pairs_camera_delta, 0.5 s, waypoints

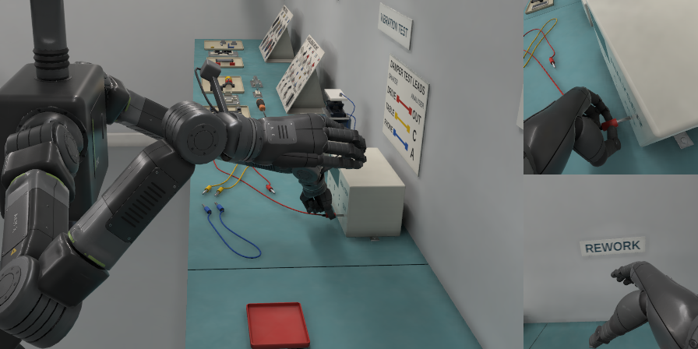R 86 -32 996, 41 33 85, 90 -26 -34, 96, tips 15 -12 123, 21 106 124, 4 106 125, -13 107 122, -28 104 102. L 189 121 1822, 37 90 24, 13 21 -97, 1, tips 18 -35 106, 18 -57 108, 6 -45 63, -10 -43 56, -22 -42 51. Base. Camera 823, 2 -93 -37

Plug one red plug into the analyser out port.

R: position x=-1 y=+0 z=+0 rotation rx=+0.1 ry=+0.0 rz=+0.0 | L: position x=+12 y=+0 z=-2 rotation rx=+0.5 ry=-0.1 rz=-0.2 grip=-1 thumb thumb_x=+1 thumb_y=-17 thumb_z=-11 index index_x=+4 index_y=+17 index_z=-11 middle middle_x=+0 middle_y=+1 middle_z=+0 ring ring_x=+0 ring_y=+1 ring_z=+0 little little_x=+1 little_y=+1 little_z=+1 | base forward=+0 left=+0 turn_left=+0.0
